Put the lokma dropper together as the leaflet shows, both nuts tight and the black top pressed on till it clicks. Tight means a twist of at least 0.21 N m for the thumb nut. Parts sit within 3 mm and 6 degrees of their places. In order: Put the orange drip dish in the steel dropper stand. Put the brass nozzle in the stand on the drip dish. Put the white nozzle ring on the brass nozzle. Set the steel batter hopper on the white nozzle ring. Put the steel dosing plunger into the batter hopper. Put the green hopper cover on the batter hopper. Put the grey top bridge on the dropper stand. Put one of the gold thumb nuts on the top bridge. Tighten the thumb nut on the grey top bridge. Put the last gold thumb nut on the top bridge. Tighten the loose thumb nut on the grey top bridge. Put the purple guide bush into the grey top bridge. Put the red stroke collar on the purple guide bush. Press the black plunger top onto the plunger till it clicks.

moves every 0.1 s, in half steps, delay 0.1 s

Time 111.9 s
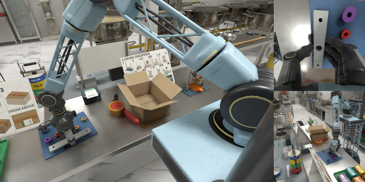C535 R406658378499600501442499581033t500470677i530526679m500526678r470526679e476497379

Rt500524491i500489496m500489497r500489496
hold
R500504502
R501492504t500522492
R501480504m500489497
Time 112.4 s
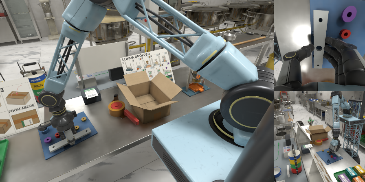C535 R406658378499600501442499581030t500472676i530525678m500525678r470525678e476496379

R500474502
R500476500
R500482500
R500488500
hold
